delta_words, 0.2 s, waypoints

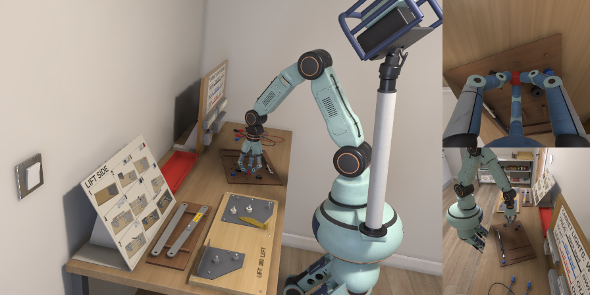R 193 736 1567, 0 100 0, -75 0 67, 15, tips 0 -17 145, 13 8 144, -12 8 144. Base. Camera 784, 3 38 93, 100 -9 0

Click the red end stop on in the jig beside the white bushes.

R left 4 up 25 near 15 tipaway 0 close 14t500521488i475485481m524485481 B500500500
